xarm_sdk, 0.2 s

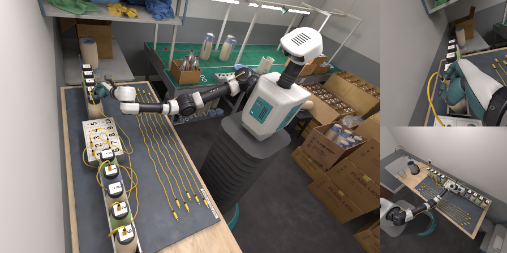R 671 -566 212, 78 -31 -55, -35 -93 2, 0, tips 17 35 106, 19 55 108, 7 45 63, -10 42 56, -22 42 51. Base. Camera 844 302 870, -54 -49 -68, -79 57 21
arm.set_servo_cartesian([670.9, -565.6, 212.1, 177.5, -56.6, -18.7])
arm.set_gripper_position(0)
arm.move_thumb(17.4, 35.1, 105.5)
arm.move_index(19.1, 55.2, 107.8)
arm.move_middle(6.5, 44.6, 63.1)
arm.move_ring(-10.2, 42.3, 55.9)
arm.move_little(-21.8, 41.7, 50.8)
base.move(0.0, 0.0, 0.0)

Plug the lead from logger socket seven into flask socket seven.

arm.set_servo_cartesian([669.7, -564.7, 206.8, 175.9, -55.9, -17.3])
arm.move_thumb(20.4, 55.1, 92.5)
arm.move_index(23.1, 36.2, 92.8)
arm.move_middle(6.6, 44.3, 63.3)
arm.move_ring(-10.6, 42.8, 55.8)
arm.move_little(-21.4, 41.4, 50.7)
base.move(-0.1, 0.2, 0.0)
